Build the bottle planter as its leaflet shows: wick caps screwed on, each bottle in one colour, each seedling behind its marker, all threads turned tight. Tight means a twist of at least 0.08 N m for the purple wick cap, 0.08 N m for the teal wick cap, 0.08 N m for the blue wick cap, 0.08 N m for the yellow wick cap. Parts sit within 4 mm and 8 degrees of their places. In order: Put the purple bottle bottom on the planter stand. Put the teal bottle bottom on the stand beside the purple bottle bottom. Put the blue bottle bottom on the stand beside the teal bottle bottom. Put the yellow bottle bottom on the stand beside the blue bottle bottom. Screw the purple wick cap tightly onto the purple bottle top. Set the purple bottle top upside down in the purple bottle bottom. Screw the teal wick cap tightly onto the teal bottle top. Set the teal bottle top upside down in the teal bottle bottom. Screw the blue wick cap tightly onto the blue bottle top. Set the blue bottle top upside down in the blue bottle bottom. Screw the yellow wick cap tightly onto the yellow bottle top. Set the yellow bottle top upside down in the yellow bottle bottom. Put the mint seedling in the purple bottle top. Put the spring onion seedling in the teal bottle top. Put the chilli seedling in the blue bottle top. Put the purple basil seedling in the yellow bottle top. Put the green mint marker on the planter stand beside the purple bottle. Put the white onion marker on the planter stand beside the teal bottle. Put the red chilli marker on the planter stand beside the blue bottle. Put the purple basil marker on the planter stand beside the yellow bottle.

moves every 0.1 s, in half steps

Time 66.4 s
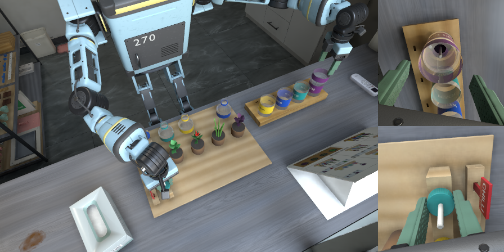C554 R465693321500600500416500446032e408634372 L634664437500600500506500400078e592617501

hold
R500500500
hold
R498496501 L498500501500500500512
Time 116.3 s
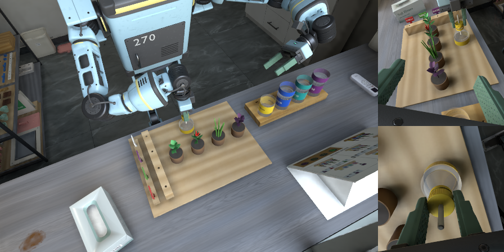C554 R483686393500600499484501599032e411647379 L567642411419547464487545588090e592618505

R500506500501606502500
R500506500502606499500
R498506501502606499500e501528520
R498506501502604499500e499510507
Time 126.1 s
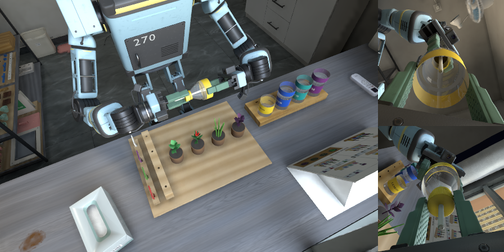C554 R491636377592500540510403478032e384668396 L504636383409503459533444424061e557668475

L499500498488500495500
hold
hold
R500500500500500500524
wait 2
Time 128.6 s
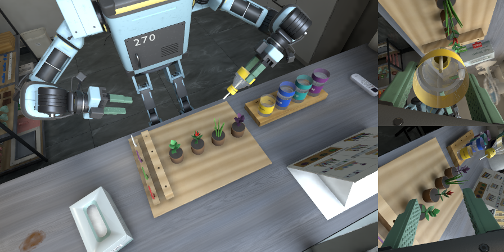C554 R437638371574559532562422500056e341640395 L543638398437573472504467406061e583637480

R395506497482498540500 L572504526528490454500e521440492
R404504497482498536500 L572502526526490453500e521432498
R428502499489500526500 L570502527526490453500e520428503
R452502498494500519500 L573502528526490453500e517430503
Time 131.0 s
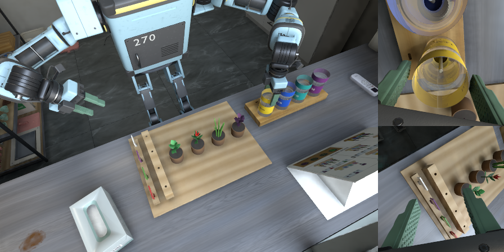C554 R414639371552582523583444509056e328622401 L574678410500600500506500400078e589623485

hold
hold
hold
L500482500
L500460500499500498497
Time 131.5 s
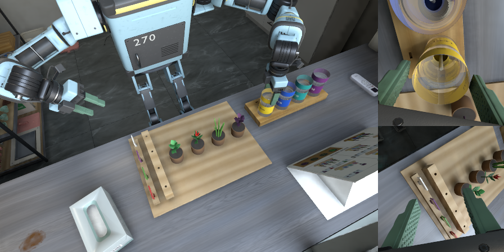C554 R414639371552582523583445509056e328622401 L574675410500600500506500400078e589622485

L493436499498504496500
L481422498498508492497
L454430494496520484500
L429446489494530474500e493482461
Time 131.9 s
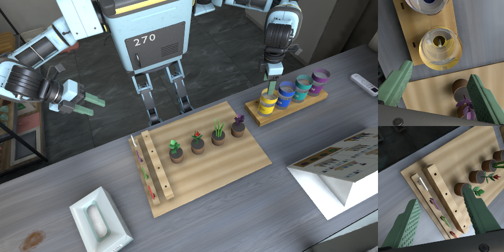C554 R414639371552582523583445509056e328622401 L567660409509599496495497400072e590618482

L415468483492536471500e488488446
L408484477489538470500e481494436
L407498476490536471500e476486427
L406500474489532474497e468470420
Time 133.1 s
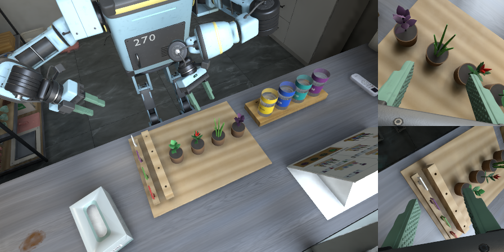C554 R414639371552582523583445509056e328622401 L507660389541580456431496428069e557602432

L407516458492522488500e413508448
L406516456490522489500
L408520455490522489500
L413522452491522491500
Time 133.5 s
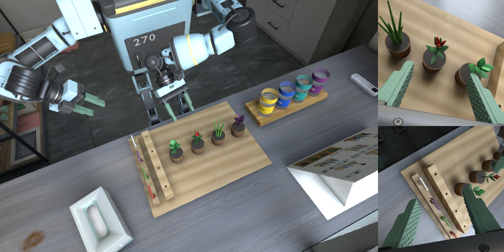C554 R414639371552582523583445509056e328622401 L484665378540572443419499442069e537604422

L421524450491520491500
L432526449492518493500
L457526459496512496500e461526493
L482522469497506499500e483524497
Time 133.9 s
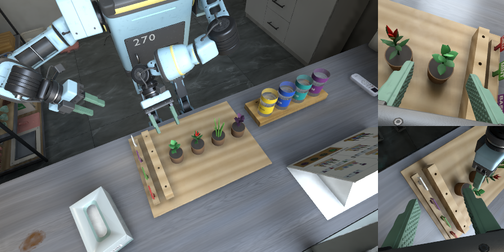C554 R413639371552582523583445509056e328622401 L472670369537567436413500451069e523608418

L496514484498504501500
hold
hold
hold
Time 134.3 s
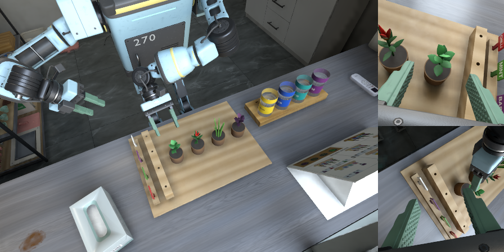C554 R414639371552582523583444509056e328622401 L471671367535567435412500452069e523610418

L506518490
L510538479
L513560469
L517574462
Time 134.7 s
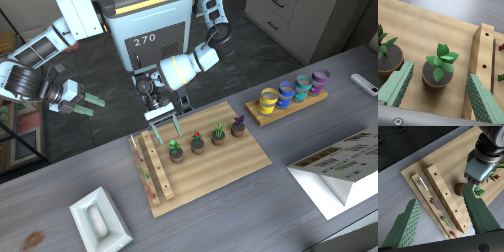C554 R414639371552582523583445509056e328622401 L473679362536567435412500452069e522614419

L517572467
L511558474500500500497
L510548479
L508536485500500500497
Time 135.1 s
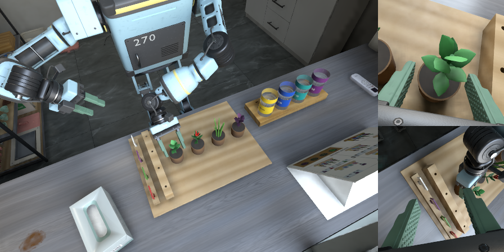C554 R414639371552582523583445509056e328622401 L476694356536567435412500452064e520623420

L505520493
L502506499500500500497
L500500500
L500500500500500500497
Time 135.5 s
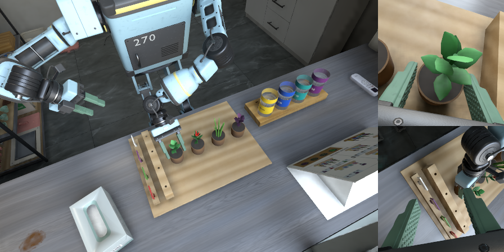C554 R414639371552582523583444509056e328622401 L477695355536567435412500452058e519624420

hold
L500500500500500500497
L500496500
L500480500
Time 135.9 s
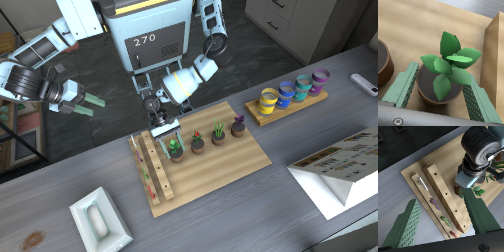C554 R414639371552582523583444509056e328622401 L477695355536567435412500452057e519624420

L500460500500500500497
R500500500 L500434500
L500410500e519440493
L500398500e518432495
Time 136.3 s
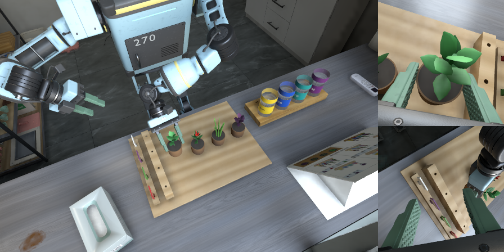C554 R414639371552582523583444509056e328622401 L477678355536567435412500452057e523615419

L501396502500500500500e520436499
L509396504e526438503
L523404511e536440509
L550422524
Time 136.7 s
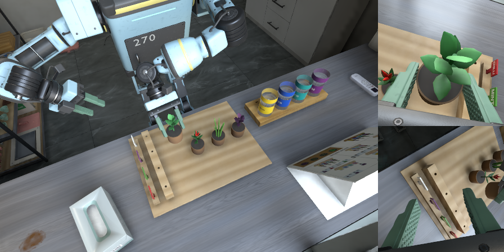C554 R413639371553582523583444509056e328622401 L480656357535567434412500452057e529601419

L573450537
L590478544
L595492546
L595500546
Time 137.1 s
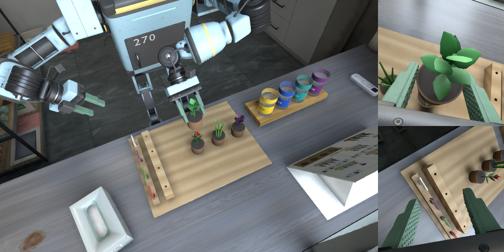C554 R414639371553582523583444509056e328622402 L497652366535567435412500452057e548596427

L595500546
L596502548e584488563
L594502549
L593500547
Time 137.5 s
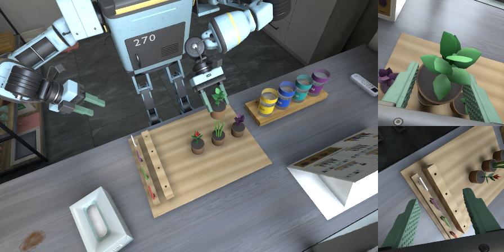C554 R414639371553582523583444509056e328622401 L518652376535567435412500452057e567594441

L596500548
L596502548
L596500548
L593498547e554498607
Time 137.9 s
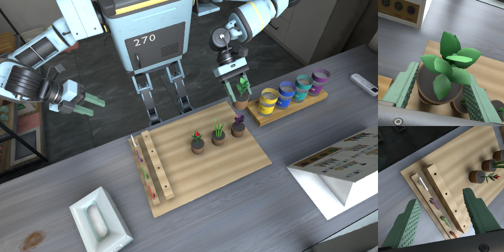C554 R414639371553582523583444509056e328622401 L542652388535567435412500452057e583594462

L593500547e546500613
L593500547e536510616
L596500548e527516619
L596500548e519518621
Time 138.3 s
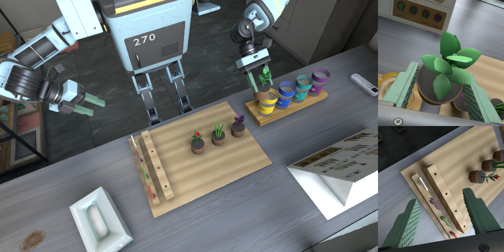C554 R414639371553582523583444509056e328621402 L561652398536567435412500452057e591596489

L593500547e510524621
L594498549e500526614
L596498548499500498500e492522607
L593502547
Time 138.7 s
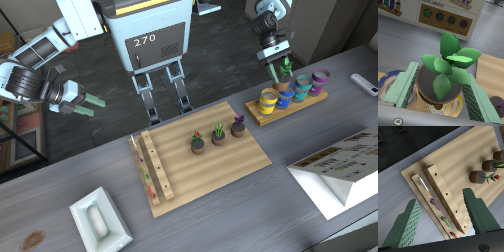C554 R414639371553582523583444509056e328622401 L584652410535567435412500452057e592601514

L598494547
L594500549
L594500549
L596498548
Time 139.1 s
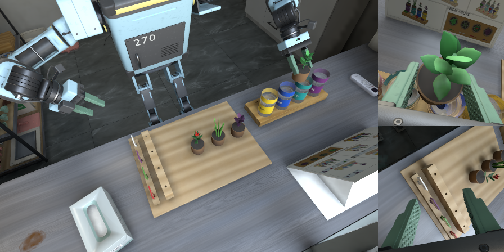C554 R414639371553582523583444509056e328622401 L605652420535567435412500452057e587607531

L596500548499498498500
L596500548
L593500547e485512523
L587510543e490512516
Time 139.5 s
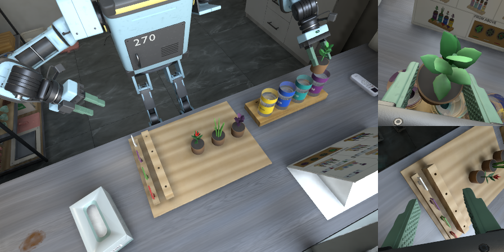C554 R414639371552582523583444509056e328622401 L626652431536567435412500452057e583610539

L575520538
L546532524
L519532511
L504520503
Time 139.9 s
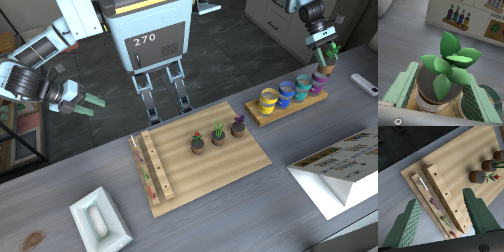C554 R414639371552582523583444509056e328622401 L635658435536567435412500452057e582610540

hold
hold
L500500500
L500502500
L498514501
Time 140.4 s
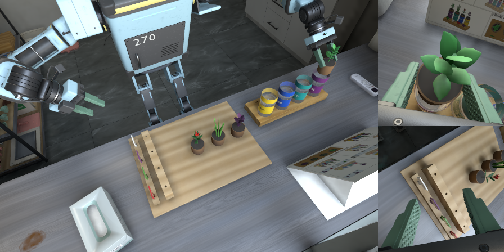C554 R414639371552582523583444509056e328622401 L635659435536567435412500452057e583610540

L496526502
L498532501
L499532498
L499530498
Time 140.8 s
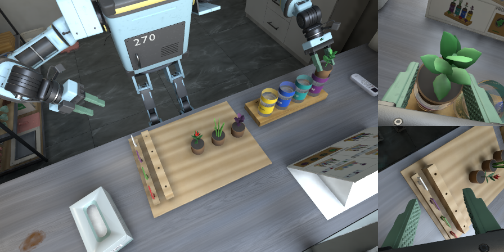C554 R414639371552582523583445509056e328622401 L634665435536567435412500452057e583610539

L500526500500500500513
L499516503
hold
L500502500
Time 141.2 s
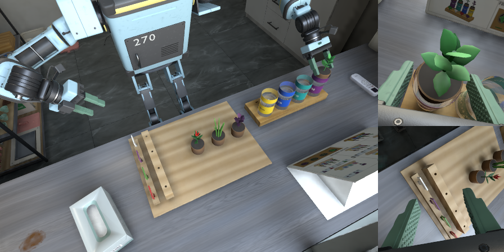C554 R414639371552582523583444509056e328622401 L634669435536567435412500452070e583610538

hold
hold
hold
L493486513501500502500
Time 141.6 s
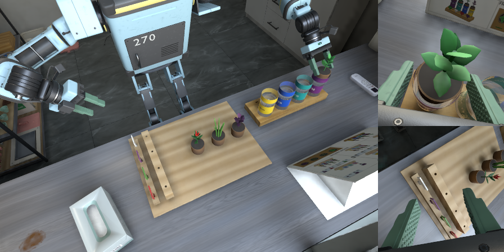C554 R414639371552582523583445509056e328622401 L634669436536567435412500452070e584610538

L483472529504500503500
L468460548513496507500
L451454554522494513500
L430464529527492518500
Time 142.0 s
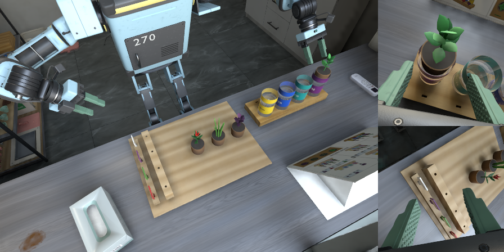C554 R414639371552582523583444509056e328622401 L625660445533576444414500449070e579611546

L414480499529490517500
L407492471522490511500
L404500452511492508500
L406504447
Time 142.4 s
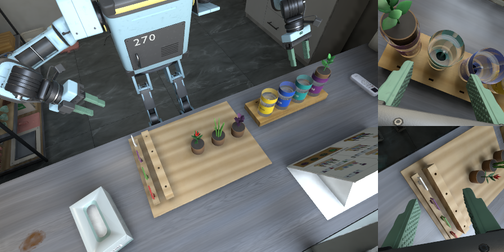C554 R414639371552582523583445509056e328622401 L605658438530585456418500443070e582608540

L408506446
L406506447499500498500
L407504449
L407504449497502499500
